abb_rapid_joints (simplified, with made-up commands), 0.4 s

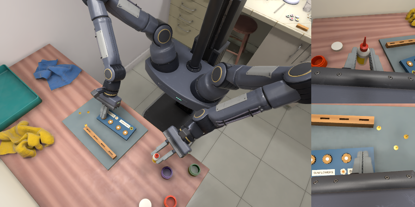R joints 21 42 38 117 77 -39 82, 519 -132 48, 54 7 -84, 13 -99 0, 1. L joints 42 26 40 131 -1 -31 139, 517 193 137, 86 -25 -44, -28 -96 0, 26. Torso joints 483. Base. Camera 681 280 841, -41 -30 -86, -66 75 5
T_ROB_R: MoveAbsJ [20.6,41.6,38.2,116.6,77.2,-39.3,82.0], v10, fine, tool0;
T_ROB_R: g_MoveTo 0.6;
T_ROB_L: MoveAbsJ [42.4,26.5,40.2,131.4,-1.3,-30.5,138.9], v10, fine, tool0;
T_ROB_L: g_MoveTo 25.6;
Set_torso [482.6];
Set_base [0.0,0.0,0.0];

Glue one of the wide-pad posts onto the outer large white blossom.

T_ROB_R: MoveAbsJ [20.6,41.6,38.2,116.6,77.2,-39.3,81.9], v10, fine, tool0;
T_ROB_R: g_MoveTo 23.6;
T_ROB_L: g_MoveTo 22.8;
Set_base [0.1,0.0,0.0];
